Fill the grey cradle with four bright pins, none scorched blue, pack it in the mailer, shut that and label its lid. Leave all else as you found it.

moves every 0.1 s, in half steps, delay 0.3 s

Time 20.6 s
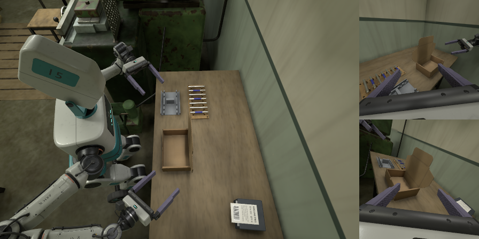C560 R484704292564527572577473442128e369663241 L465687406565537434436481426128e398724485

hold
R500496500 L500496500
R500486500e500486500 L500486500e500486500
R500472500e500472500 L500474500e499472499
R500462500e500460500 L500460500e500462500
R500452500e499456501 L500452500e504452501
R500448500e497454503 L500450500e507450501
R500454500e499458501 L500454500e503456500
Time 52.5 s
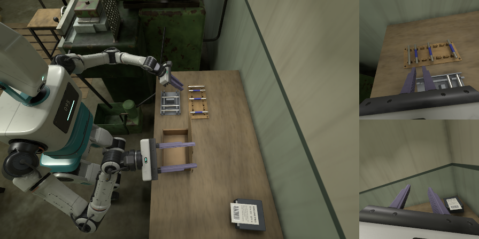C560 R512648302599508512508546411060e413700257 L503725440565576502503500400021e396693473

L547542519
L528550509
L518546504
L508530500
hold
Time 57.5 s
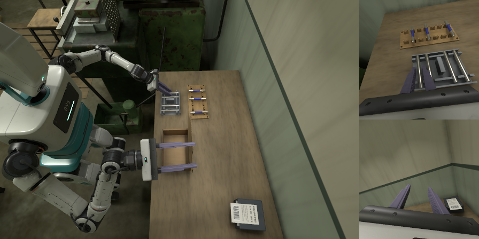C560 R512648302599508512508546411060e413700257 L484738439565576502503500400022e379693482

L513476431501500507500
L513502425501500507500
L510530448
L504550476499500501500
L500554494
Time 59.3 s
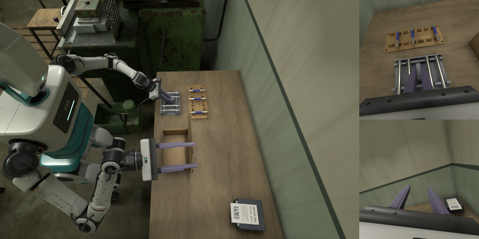C560 R512648302599508512508546411060e413700257 L487737422562579502503500400013e392700471

R487524484524500513500 L506420475
R483530480530502516500 L509414446
R482534479531504520500 L513428422
R482534479531504520500 L518444407499498499500e575488437
R482534479531504520500 L516458400e577468438
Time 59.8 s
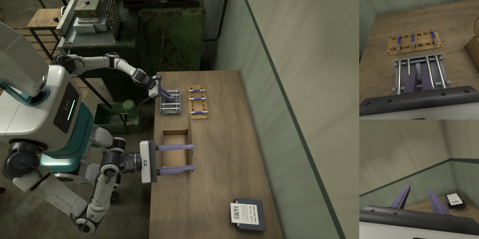C560 R511651300598512513505555416060e412702257 L487729420561579502503500400014e396698470

R482534479531504520500 L515468395e573452445
R483532480531506520500 L513478394e565448444
R483532480530508519500 L511488394e558452437
R482534479530508519500 L508492394e551458430
R480534477530508521500 L509494393e546456424
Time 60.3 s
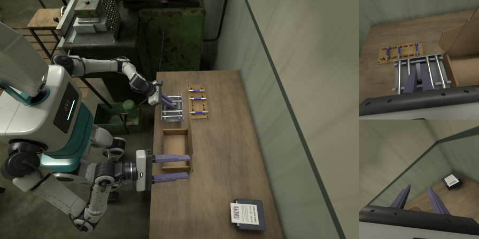C560 R506661294596525516490576436060e409706257 L491715395561579503504500400014e416692454

R480532480530510521500e497512514 L508496391e539462417
R480532480528512520500e497512517 L508496391e532462413
R480534480528512520500e496512513 L508498394e523470410
R482534479528512520500e496510510 L509498398
R483530480524512519500e497508508 L505508414
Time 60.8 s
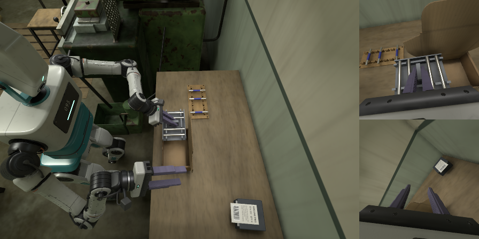C560 R501670289591538517471588462060e407709260 L494714365561579503504500400014e430680433

R486522486518510516500 L505520439
R492514491513506510500 L503522466
L502512487
hold
hold
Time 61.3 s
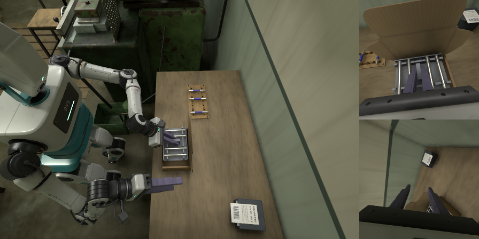C560 R496678284585549518453587487060e406712263 L496716341561579503504500400014e433675410

R499500499
L499512501
L500540500501500499500
L501560501
L500562500500502497500e497514506
